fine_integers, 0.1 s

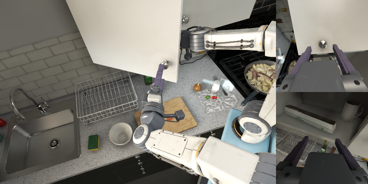R 753 -330 583, 82 -40 -42, -44 -90 0, 80. L 638 -93 613, 27 -96 0, 1 0 100, 64. Camera 441 303 1088, 39 -49 -78, -86 -49 -13
75309,-33013,58253,23980,-5522,15315,8000,63762,-9275,61343,15594,2167,2076,6400

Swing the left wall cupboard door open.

75287,-33007,58248,23981,-5523,15316,8000,64132,-10663,61429,15597,2164,2075,5300
